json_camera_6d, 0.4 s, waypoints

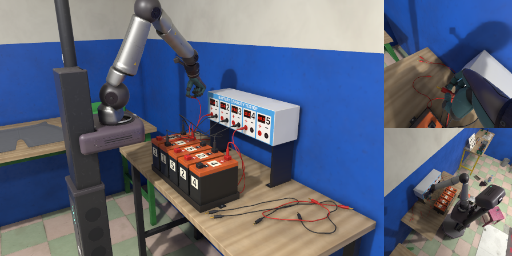R -4 -146 1581, -27 93 26, 63 -3 77, 0, tips 18 37 105, 19 56 107, 7 45 62, -10 43 56, -22 42 51. Base. Camera 1502, -2 -95 -32
{"arm": {"position": [-0.004, -0.146, 1.581], "rotation": [-0.725, -0.375, 0.577, 0.632, -0.032, 0.774], "gripper": 0.000, "thumb": [0.018, 0.037, 0.105], "index": [0.019, 0.056, 0.107], "middle": [0.007, 0.045, 0.062], "ring": [-0.010, 0.043, 0.056], "little": [-0.022, 0.042, 0.051]}, "base": [0.000, 0.000, 0.000]}

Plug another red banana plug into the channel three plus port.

{"arm": {"position": [0.018, -0.137, 1.547], "rotation": [-0.313, -0.465, 0.828, 0.925, 0.048, 0.377], "gripper": 0.000, "thumb": [0.020, 0.058, 0.091], "index": [0.024, 0.034, 0.089], "middle": [0.007, 0.045, 0.062], "ring": [-0.010, 0.042, 0.057], "little": [-0.021, 0.041, 0.051]}, "base": [0.000, -0.001, 0.000]}
